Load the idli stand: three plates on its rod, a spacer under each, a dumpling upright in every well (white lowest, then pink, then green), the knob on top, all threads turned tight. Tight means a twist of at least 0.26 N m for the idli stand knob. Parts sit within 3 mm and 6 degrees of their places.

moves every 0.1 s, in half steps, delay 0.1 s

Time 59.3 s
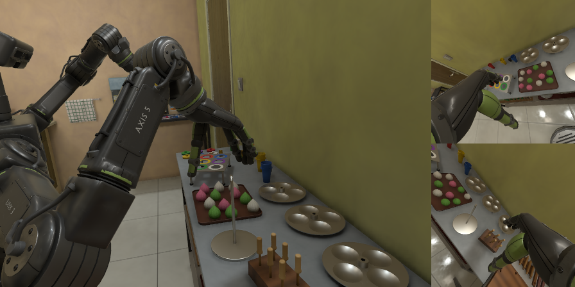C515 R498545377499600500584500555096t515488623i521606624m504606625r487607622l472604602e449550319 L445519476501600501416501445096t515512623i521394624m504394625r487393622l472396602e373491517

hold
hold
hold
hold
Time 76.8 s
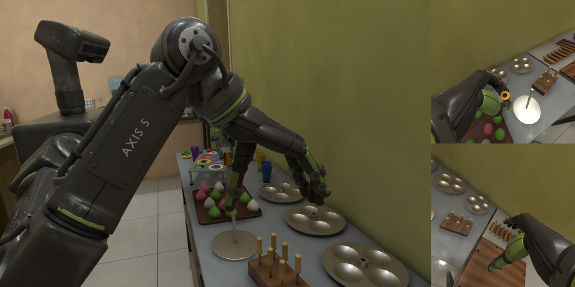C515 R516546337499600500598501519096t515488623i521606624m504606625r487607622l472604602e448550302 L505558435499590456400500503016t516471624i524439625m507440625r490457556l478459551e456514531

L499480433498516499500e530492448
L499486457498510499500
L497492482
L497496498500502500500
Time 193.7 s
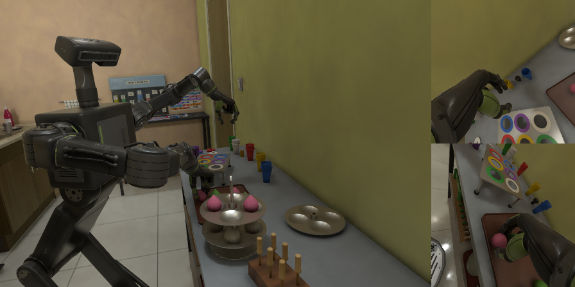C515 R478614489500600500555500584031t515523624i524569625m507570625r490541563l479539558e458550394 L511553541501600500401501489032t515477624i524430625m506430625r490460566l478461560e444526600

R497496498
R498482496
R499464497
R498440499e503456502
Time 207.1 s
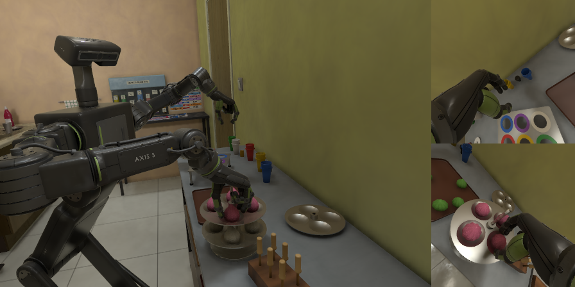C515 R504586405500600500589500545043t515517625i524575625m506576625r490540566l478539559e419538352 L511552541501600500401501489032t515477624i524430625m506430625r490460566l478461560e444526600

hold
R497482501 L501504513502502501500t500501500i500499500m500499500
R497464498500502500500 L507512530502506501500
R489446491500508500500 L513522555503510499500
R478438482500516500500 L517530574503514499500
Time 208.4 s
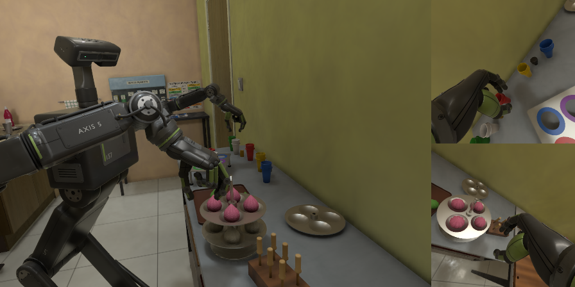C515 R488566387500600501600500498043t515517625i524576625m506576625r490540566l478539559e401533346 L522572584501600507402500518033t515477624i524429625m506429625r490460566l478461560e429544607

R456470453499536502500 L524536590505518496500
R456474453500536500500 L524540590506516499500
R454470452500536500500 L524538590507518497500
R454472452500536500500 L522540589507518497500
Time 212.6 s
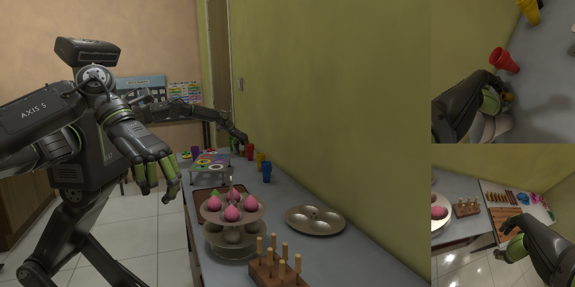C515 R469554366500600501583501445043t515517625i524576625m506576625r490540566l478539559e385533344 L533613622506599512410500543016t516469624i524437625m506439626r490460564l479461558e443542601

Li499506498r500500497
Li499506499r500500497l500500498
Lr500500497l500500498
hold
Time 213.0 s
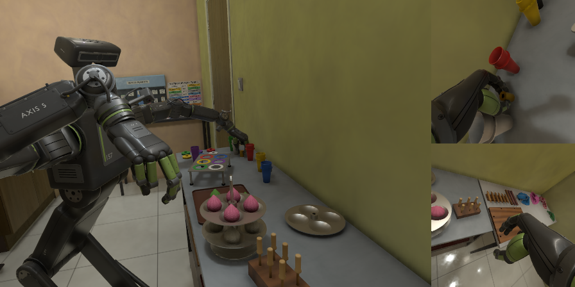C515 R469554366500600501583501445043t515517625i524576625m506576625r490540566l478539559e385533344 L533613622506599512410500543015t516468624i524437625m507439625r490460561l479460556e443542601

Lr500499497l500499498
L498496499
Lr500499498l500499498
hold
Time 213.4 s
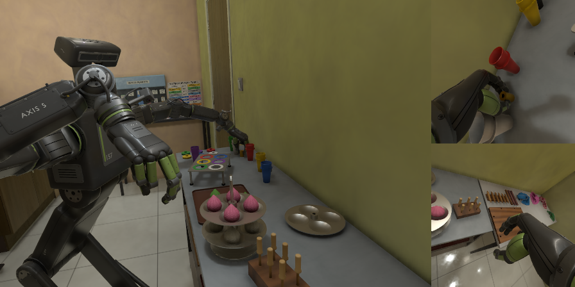C515 R469554366500600501583501445043t515517625i524576625m506576625r490540566l478539559e385533344 L533613622506599512410500543015t516468624i524437625m507439625r490459558l478459553e443542601

Lr499499498l500499498
L498496499
hold
L498486499
L498472499
L498448499
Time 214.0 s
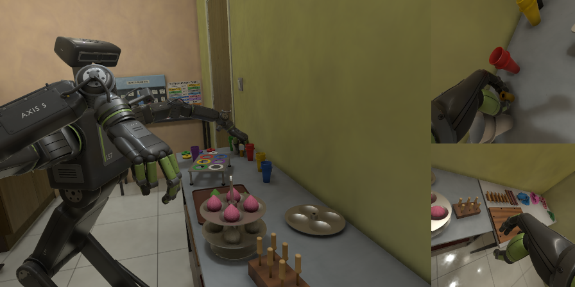C515 R469554366500600501583501445043t515517625i524576625m506576625r490540566l478539559e385533344 L533612622506599512410500543015t516468624i524437625m507439625r490458556l478458551e443542602

L497426498
L498410496
L496408495
L494418472
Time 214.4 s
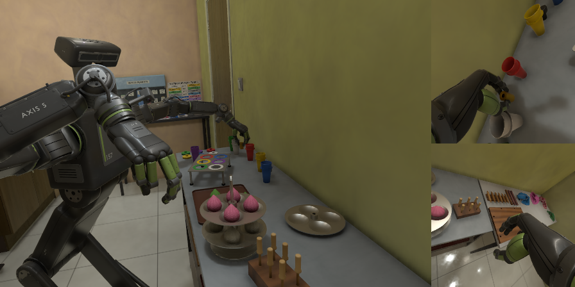C515 R469554366500600501583501445043t515517625i524576625m506576625r490540566l478539559e385533344 L533599622507599513410500543015t516468624i524437625m507439625r490458556l478458551e439540603

L486440437
L480458412
L476468400
L476472395
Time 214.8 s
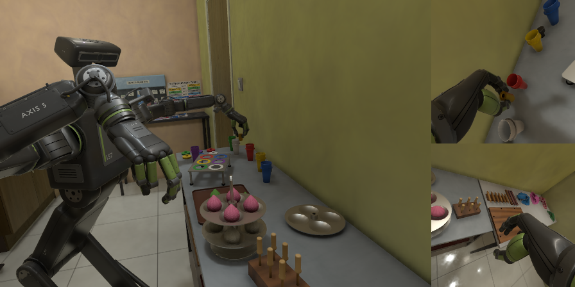C515 R469554366500600501583501445043t515517625i524576625m506576625r490540566l478539559e385533344 L530585611507599513409501542015t516468624i524437625m507439625r490458556l478458551e433542606

L477474394
L477476394
L476474395
L476474395499500502500
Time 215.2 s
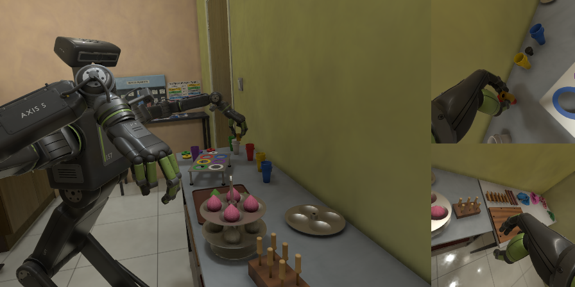C515 R469554366500600501583501445043t515517625i524576625m506576625r490540566l478539559e385533344 L526580589507599514409501542015t516468624i524437625m507439625r490458556l478458551e428544607

L476474395
L479474395
L478476396
L476474395
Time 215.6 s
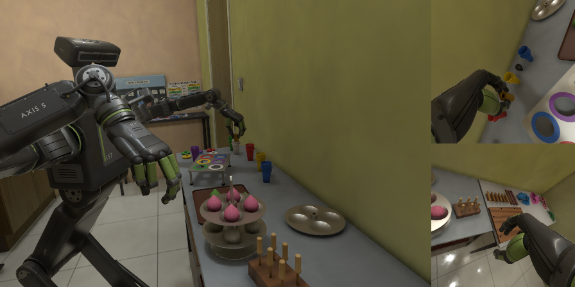C515 R469554366500600501583501445043t515517625i524576625m506576625r490540566l478539559e385533344 L521575567507599514409500542015t516468624i524437625m507439625r490458556l478458551e431542606

L476474395
L477474398500498500500e546466479
L478476396e551454475
L478474396e558456468
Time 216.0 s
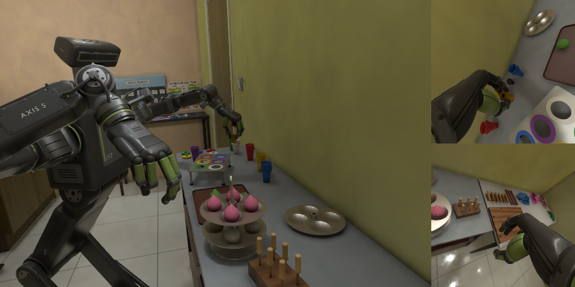C515 R469554366500600501583501445043t515517625i524576625m506576625r490540566l478539559e385533344 L517570544507599514409501542015t516468624i524437625m507439625r490458556l478458551e440536603

L477474398e561454460
L475476397
L475474397
L477474398
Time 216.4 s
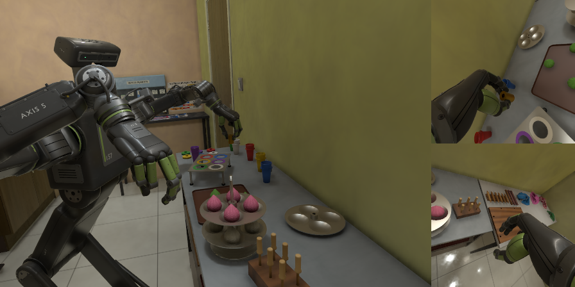C515 R469554366500600501583501445043t515517625i524576625m506576625r490540566l478539559e385533344 L512565521507599513409501541015t516468624i524437625m507439625r490458556l478458551e453526594

L477474398e557444427
L477474398
L476474400
L476476400
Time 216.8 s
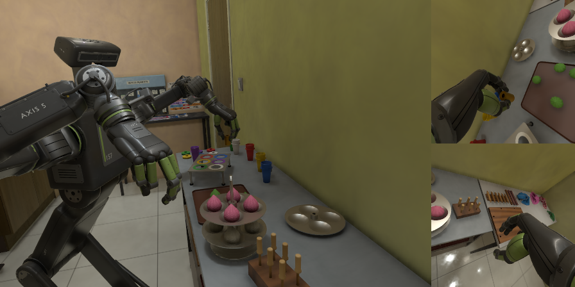C515 R469554366500600501583501445043t515517625i524576625m506576625r490540566l478539559e385533344 L508560499507599513409501542015t516468624i524437625m507439625r490458556l478458551e466514579

L477474398e536454402
L478474399e528456399
L477474398498498499500e522462398
L476476402e516470399
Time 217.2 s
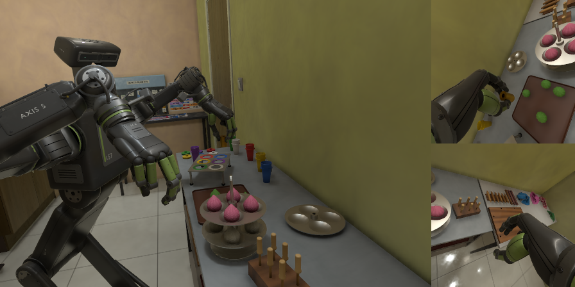C515 R469554366500600501583501445043t515517625i524576625m506576625r490540566l478539559e385533344 L503555476507599513409501542015t516468624i524437625m507439625r490458556l478458551e474505558

L479476409e507474405
L481478424
L487486449
L493490474
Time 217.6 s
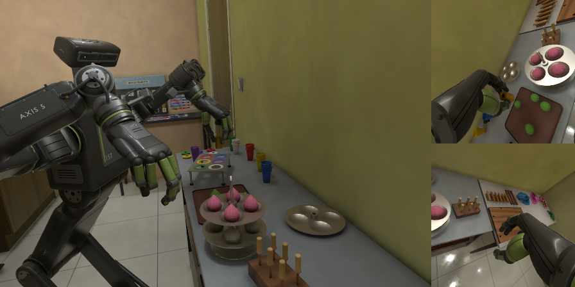C515 R468554365500600501583501445043t515517625i524576625m506576625r490540566l478539559e385533344 L499551456507599513409501541015t516468624i524437625m507439625r490458556l478458551e477499538

L495494492
hold
L498498503
hold
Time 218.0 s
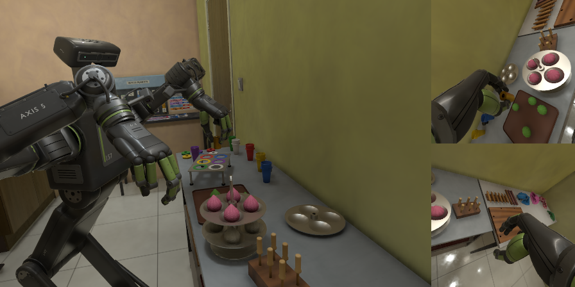C515 R469554366500600501583501445043t515517625i524576625m506576625r490540566l478539559e385533344 L498550452507599513409501541015t516468624i524437625m507439625r490458556l478458551e477499534

hold
hold
L499500506
hold
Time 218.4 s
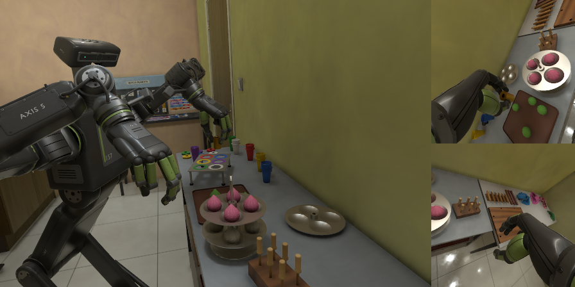C515 R468554366500600501583501445043t515517625i524576625m506576625r490540566l478539559e385533344 L498550452507599512409501541015t516468624i524437625m507439625r490458556l478458551e477499534

hold
hold
hold
Lt501490498i499506498r500499500 B503494500
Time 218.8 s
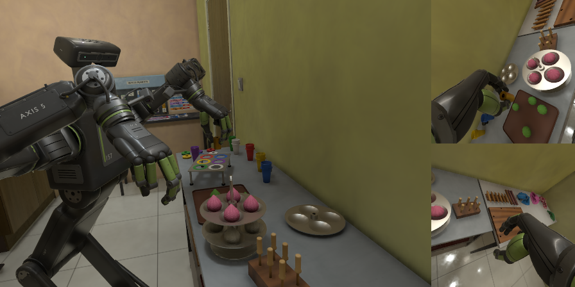C515 R469554366500600501583501445043t515517625i524576625m506576625r490540566l478539559e385533344 L498550453507599512409501541015t516468624i524437625m507439625r490458556l478458551e477499534

B509482500
B516468500
L500500488502500501500 B521458500
L502500485 B523453500
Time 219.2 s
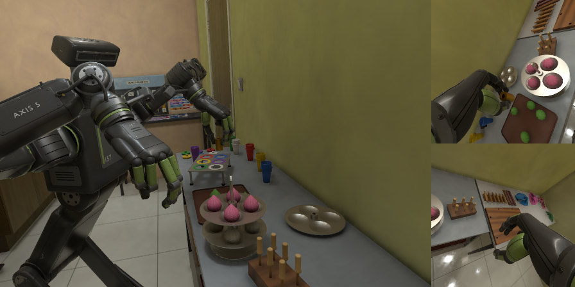C515 R470553357500600500583500445043t515517625i524576625m506576625r490540566l478539559e387533336 L500550444507599512409502541015t516469625i524438625m507440625r490457556l478458551e478499527

B523452500
B521457500
B517466500
B511479499
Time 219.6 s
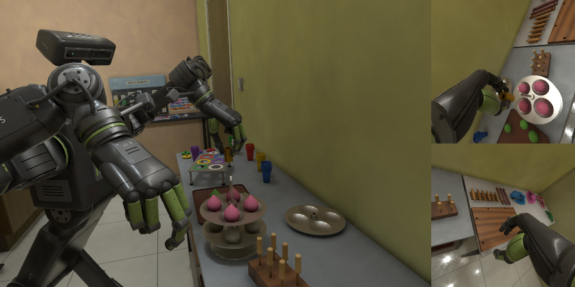C515 R476555333500600502583501444043t515517625i524576625m506576625r490540566l478539559e392533315 L505551420506599513409501541015t516469625i524438625m507440625r490457556l478458551e483499505

hold
hold
hold
hold
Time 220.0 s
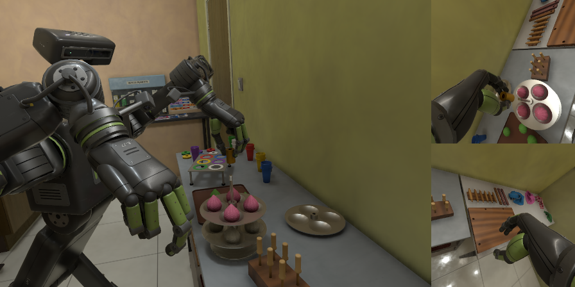C515 R476553331500600501583500445043t515517625i524576625m506576625r490540566l478539559e394532309 L506550418507599512409501541015t516469625i524438625m507440625r490457556l478458551e485499500

hold
Lt501489497m499505499
hold
hold
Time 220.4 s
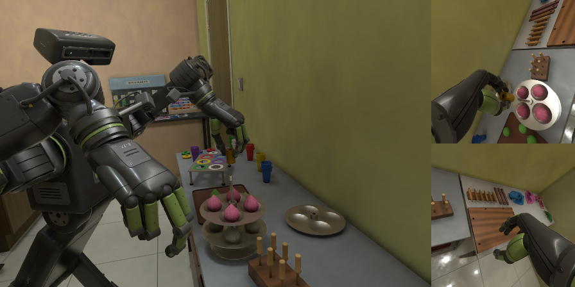C515 R476554330500600501583501444043t515517625i524576625m506576625r490540566l478539559e393533309 L506550417507599513409501541015t516469625i524438625m506440625r490457556l478458551e485499499

hold
hold
L498508503
L497518505500498500500
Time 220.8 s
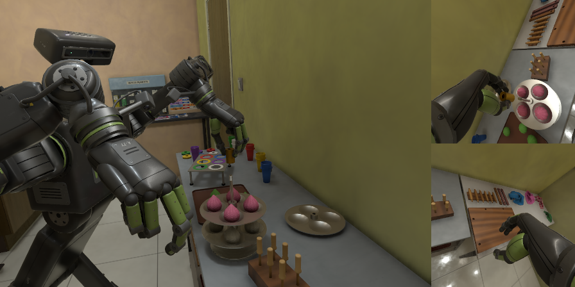C515 R476554331500600501583501445043t515517625i524576625m506576625r490540566l478539559e393533309 L506550418507599512409501541015t516469625i524438625m506440626r490457556l478458551e485499499

L497520508
L497516508
L499510506
hold
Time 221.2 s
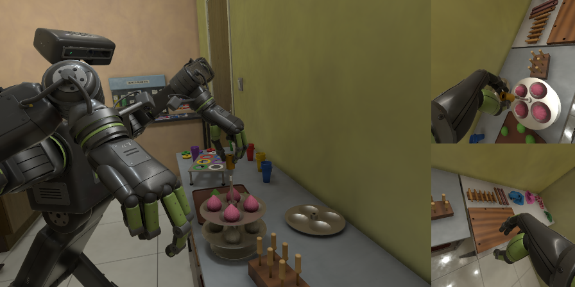C515 R476554330500600501583501444043t515517625i524576625m506576625r490540566l478539559e393533309 L506555418506599513408501540015t516469625i524438625m506440626r490457556l478458551e486501500

L498498503
hold
L499498502
L498504496
L497512493
L499512494
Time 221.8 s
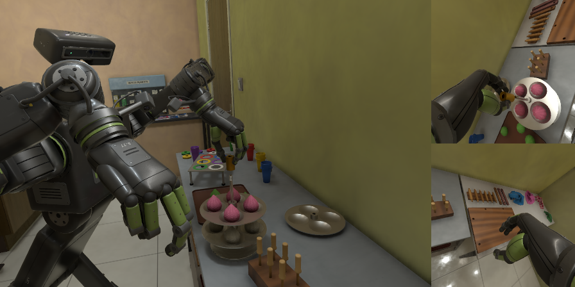C515 R476554330500600501583501444043t515517625i524576625m506576625r490540566l478539559e393533309 L506556418506599513408501540015t516469625i524438625m506440626r490457556l478458551e486501499

L498510499
L497508501
L496510502
L498508503
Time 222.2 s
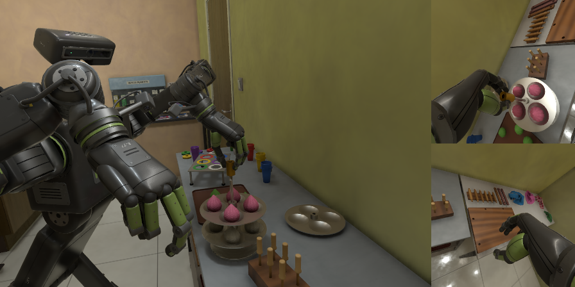C515 R476554330500600501583501444043t515517625i524576625m506576625r490540566l478539559e393533309 L506559417506599513408501540015t516469625i524438625m506440626r490457556l478458551e487502498

L498506503
hold
L499500502
hold
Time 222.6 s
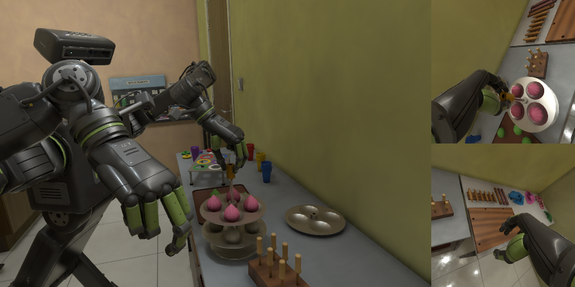C515 R476554330500600501583501444043t515517625i524576625m506576625r490540566l478539559e393533309 L506561417506599512408501540015t516469625i524438625m506440626r490457556l478458551e487503498

L498498503
L498500503
L498508503
L498522503t500489497m500504498
L498542503e507514493
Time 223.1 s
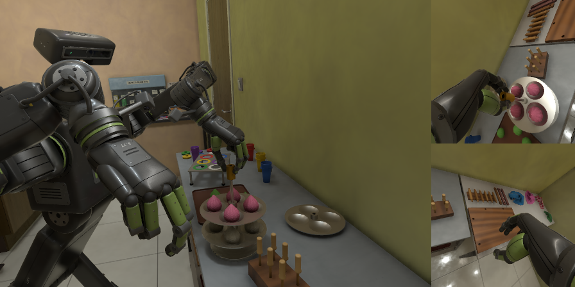C515 R476554330500600501583501444043t515517625i524576625m506576625r490540566l478539559e393533309 L506562417506599512408501540015t516469625i524438625m506440626r490457556l478458551e488504498

L499556502e511520490
L497556501e512524489
L498548503
L498536503
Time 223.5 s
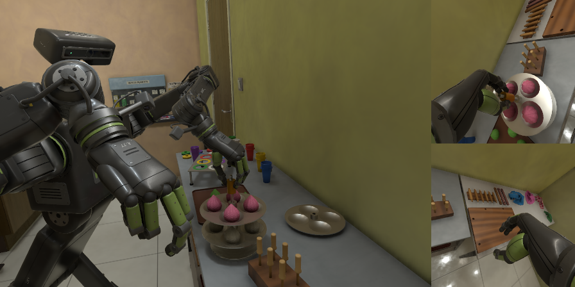C515 R476554330500600501583501444043t515517625i524576625m506576625r490540566l478539559e393533309 L506573417506599513409501540015t515469624i524438625m506440626r490457556l478458551e490508496

L498520503t500492498i499504499m500503499
L498510503t500497500i500501500m500501500
Lt500501500i500499500m500499500
Lt500503500i500497500m500497500
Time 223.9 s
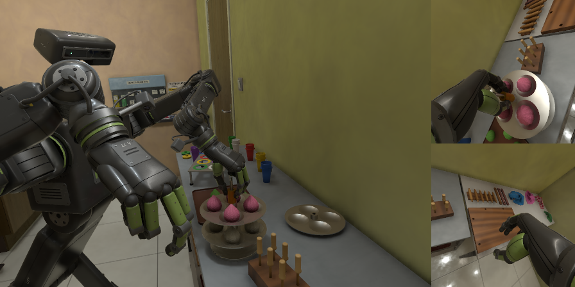C515 R476554330500600501583501444043t515517625i524576625m506576625r490540566l478539559e393533309 L506579417507599512408501540016t515469625i524437625m506439626r490457556l478458551e491511495

R499498502 Lt500505500i500495500m500495500
Lt500509500i500491500m500489500r500500503l501502502
Lt500506500i500494500m500492500r500501504l500501503
Lr500502507l501502505
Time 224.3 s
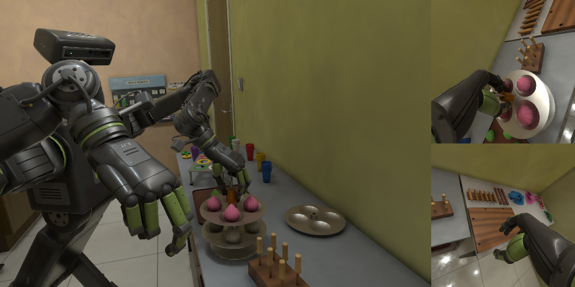C515 R476554330500600501583501444043t515517625i524576625m506576625r490540566l478539559e393533309 L506579417506599512408501540027t515475625i524431625m506433626r490457557l478459551e491511495

Lr500501504l500501503
Lr500499503
Lr500500502l500500502
Lr500500502
hold
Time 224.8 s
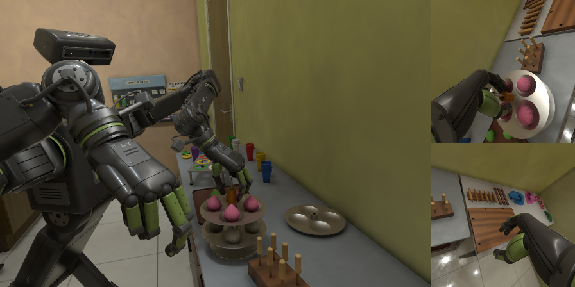C515 R476554330500600501583501444043t515517625i524576625m506576625r490540566l478539559e393533309 L506579417506599512408501540035t515478625i524428625m506428626r490459564l478461557e491511495

Lr500501501l501500502
Lr500501501
L498494503r500501501
L502482508
L507466516
L519458538
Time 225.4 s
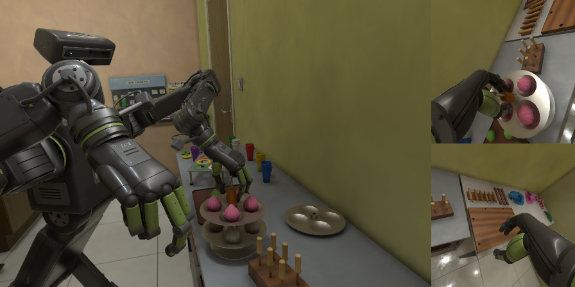C515 R476554330500600501583501444043t515517625i524576625m506576625r490540566l478539559e393533309 L506577417506599512409501540035t515478625i524428625m506428626r490460566l479461559e491510496

L534462555497498501500t500499500i500501500m500501500
L559488553497496501500e496506554
L582520542494494501500e504524538
L594540531494492501500e511538524
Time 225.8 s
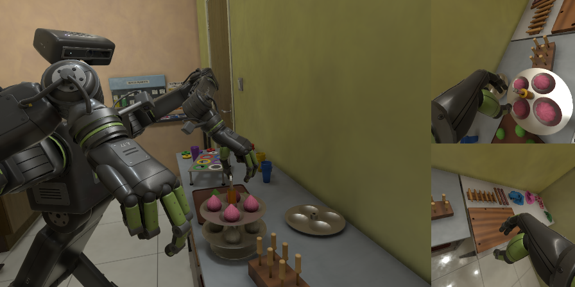C515 R476554331500600501583501444043t515517625i524576625m506576625r490540566l478539559e393533309 L514571426506599511408501539033t515478625i524429625m506429626r490460566l479461559e490509507

L597546526494492501500e514544516
L596546525494492501500e514544509
L593546528493492500500e512542507
L595546529493492500500e513544499
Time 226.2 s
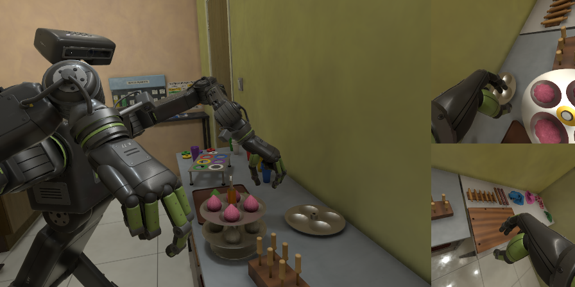C515 R476554330500600501583501444043t515517625i524576625m506576625r490540566l478539559e393533309 L534581432503600508406501534033t515477625i524429625m506429626r490460566l479461559e492518511

L596546527493492500500e513544491
L596546525493492500500e513546482
L594546524493492500500e513546475
L585550523493492500500e514550471
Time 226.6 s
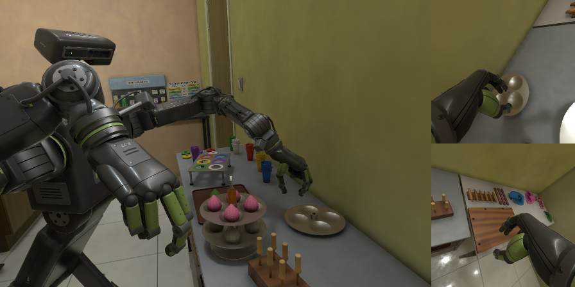C515 R476554330500600501583501444043t515517625i524576625m506576625r490540566l478539559e393533309 L555591438502600504404501528033t515477625i524429625m506429626r490460566l479461559e495528510

L571554519494492501500e509546468
L542548512
L516538505
L502518501
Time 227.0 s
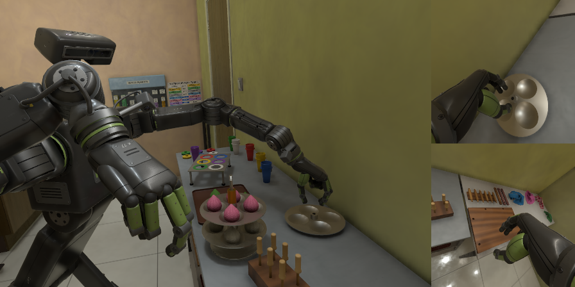C515 R476554330500600501583501444043t515517625i524576625m506576625r490540566l478539559e393533309 L570603442500600501403500523033t515477625i524429625m506429626r490460566l479461559e497537504

hold
hold
L497498501498500499500
hold
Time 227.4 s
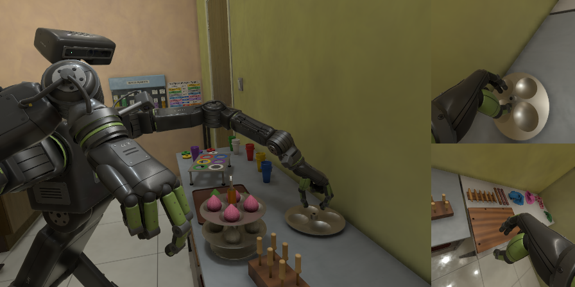C515 R476554330500600501583501444043t515517625i524576625m506576625r490540566l478539559e393533309 L571605441500600500403500523033t515477625i524429625m506429626r490460566l479461559e497538503

hold
L497508501
L496518500
L496526500
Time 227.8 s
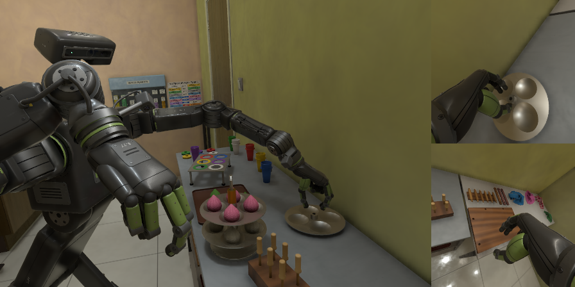C515 R476554330500600501583501444043t515517625i524576625m506576625r490540566l478539559e393533309 L571606441501600500403501523033t515477625i524429625m506429626r490460566l479461559e497539503

L499528502
L499524502
L499518502
hold
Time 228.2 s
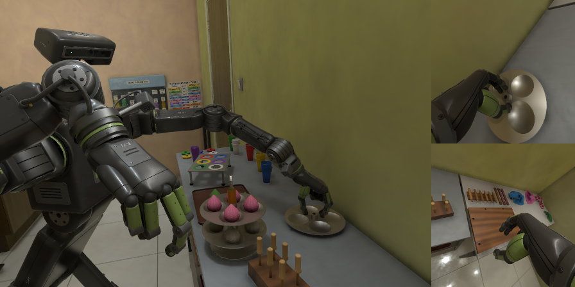C515 R476554330500600501583501444043t515517625i524576625m506576625r490540566l478539559e393533309 L571612441501600500403501523033t515477625i524429625m506429626r490460566l479461559e497542502

hold
hold
L498498503t500494500i500505500m500506500
hold
Lt500494500i500505500m500506500
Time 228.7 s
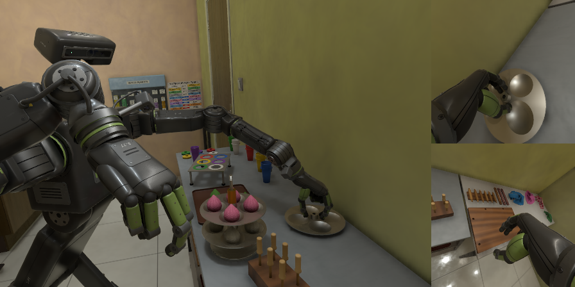C515 R476554330500600501583501444043t515517625i524576625m506576625r490540566l478539559e393533309 L571614441501600500403501523030t515476625i524430625m506431626r490460566l479461559e497543502

Lt500494499i500505500m500499499
Lt500499499i500505500
Li500505500
Lt500498500i499501500m500502500
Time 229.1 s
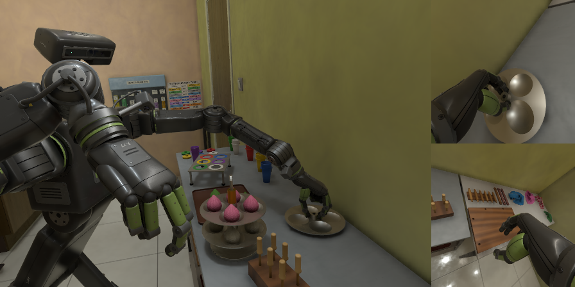C515 R476554330500600501583501444043t515517625i524576625m506576625r490540566l478539559e393533309 L571614441501600500403501523020t515470624i524437626m506433625r490460566l479461559e497543502

Lt501492498i499502499m500505499r500500499l500500499
Lt501490498r500500497l500500497
Li499504499m500503499
Li499505498m500502499r500500497l501499497
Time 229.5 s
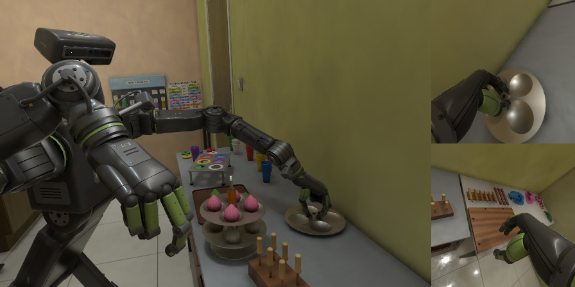C515 R476554330500600501583501444043t515517625i524576625m506576625r490540566l478539559e393533309 L571614441501600500403501523017t515469624i524437626m506436624r490460564l479461558e497543502

Lt501491498i499507498m500503499r500500497l501499498
Lt501490497m500504499l501499498
Lr500500497l500500498
Lt501489497i499507498m500504499l500500498
L499490502i499508498r500499497l500500498
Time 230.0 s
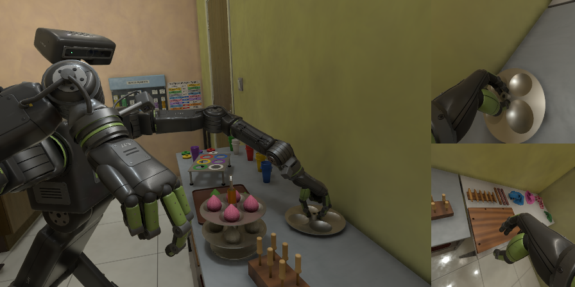C515 R476554330500600501583501444043t515517625i524576625m506576625r490540566l478539559e393533309 L571614441501600500403501523015t515468624i524438625m506437624r490460560l479460554e497543502

L499474502l500499498
L497450501t502488497m500505498
L496424502t502486496m500506498r500499499l500499499e497456508
L483408501500502500500t502485495i498509497m500507497
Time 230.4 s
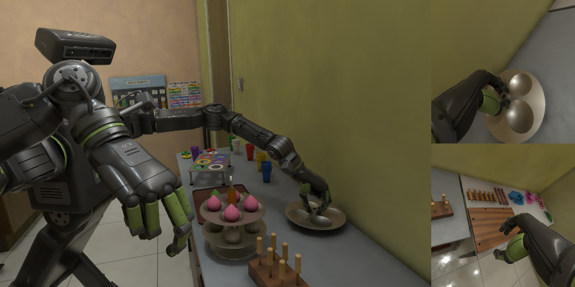C515 R477554330500600501583501444043t515517625i524576625m506576625r490540566l478539559e393533309 L571607441501600500403501523015t515468624i524438625m506437625r490459557l478459552e497541503

L458408499502504501500r499499499
L436418500500506500500r499499499
L425428500500506500500
L420432499500506500500
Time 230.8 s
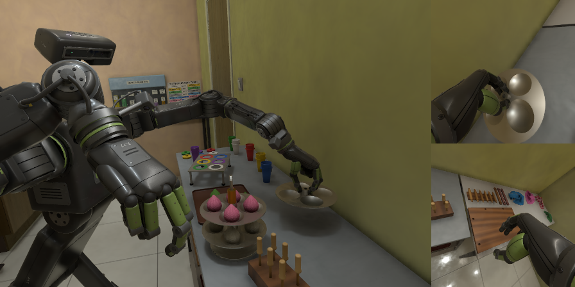C515 R476554330500600501583501444043t515517625i524576625m506576625r490540566l478539559e393533309 L561589440501600500403501526014t515467624i524438625m506437625r490458556l478458551e495530510

L419432497500506500500e481456533
L419432497500506500500e480456528
L418434498501506503500e480460525
L418434498501506503500e479462522
